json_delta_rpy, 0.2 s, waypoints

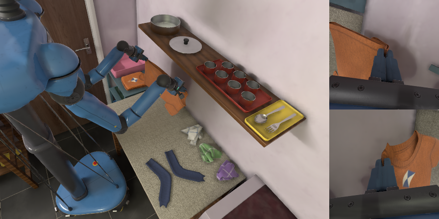R 682 -203 375, 76 5 -65, -65 -4 -76, 4. L 659 190 373, 75 6 -65, 65 4 76, 5. Base. Camera 35 -791 1147, 44 50 -75, 80 -59 7

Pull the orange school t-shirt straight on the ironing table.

{"right": {"position": {"x": 17.9, "y": 1.3, "z": -0.5}, "rotation": {"roll": -0.2, "pitch": -0.3, "yaw": 0.0}, "grip": 0.00}, "left": {"position": {"x": 17.8, "y": 0.2, "z": 0.8}, "rotation": {"roll": 0.1, "pitch": -0.5, "yaw": 0.0}, "grip": 0.02}, "base": {"forward": 0.1, "left": 0.0, "turn_left": 0.0}}
